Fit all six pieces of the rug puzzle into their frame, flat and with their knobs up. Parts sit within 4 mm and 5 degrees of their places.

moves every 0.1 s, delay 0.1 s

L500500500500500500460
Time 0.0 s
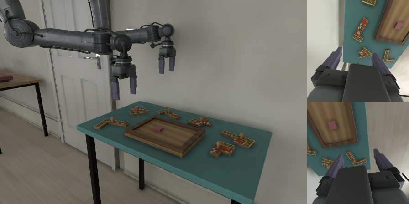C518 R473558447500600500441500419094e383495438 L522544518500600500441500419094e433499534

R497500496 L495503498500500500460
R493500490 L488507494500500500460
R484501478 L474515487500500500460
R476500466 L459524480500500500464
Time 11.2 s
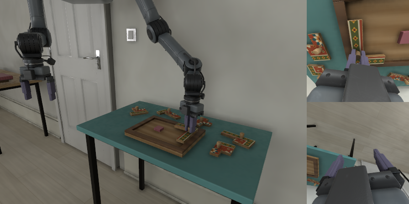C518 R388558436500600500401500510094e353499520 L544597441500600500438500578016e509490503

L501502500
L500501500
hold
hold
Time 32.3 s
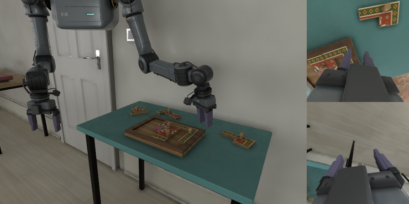C518 R388593436500600500401500510094e353534520 L563587438520598508535501406039e497530506

L564499501501531491500
L563503500500530491500e526489499
L560509500499529491500
L547514501499523493500
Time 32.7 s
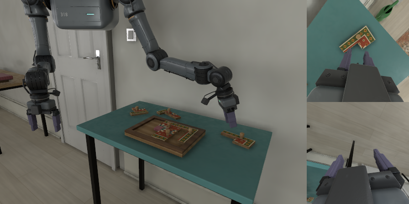C518 R388593436500600500401500510094e353534520 L591588438533594497489501401039e508526504

L527516500498514496500
L511513499498506498500
L503507500
hold
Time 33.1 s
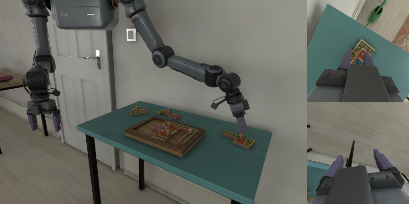C518 R388593436500600500401500510094e353534520 L602593438537592489470500404039e516521502

hold
hold
L500504500
L501509501
L501512501
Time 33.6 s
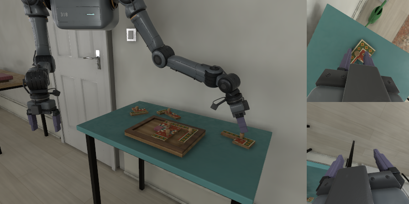C518 R388593436500600500401500510094e353534520 L602594438537592489471500404039e516521502

L501514500
L500513500
L500510500
L500506500
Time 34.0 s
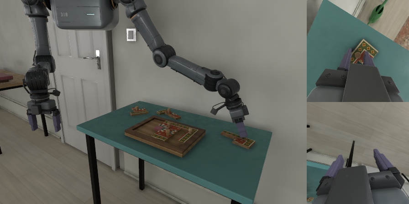C518 R388593436500600500401500510094e353534520 L602600438537592489471500404039e517520500

hold
hold
L500500500500500500462
hold
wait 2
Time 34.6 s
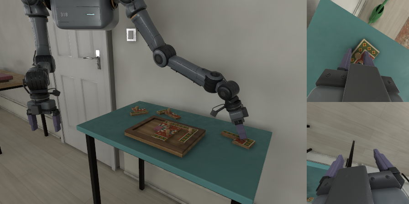C518 R388593436500600500401500510094e353534520 L602601438537592489471500404039e517520500

hold
hold
hold
hold
L500492500
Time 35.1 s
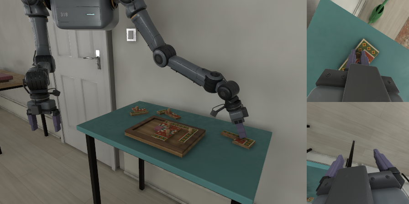C518 R388593436500600500401500510094e353534520 L602601438537592489471500404017e517520500

L500482500
L500469500
L500460500
L500465500
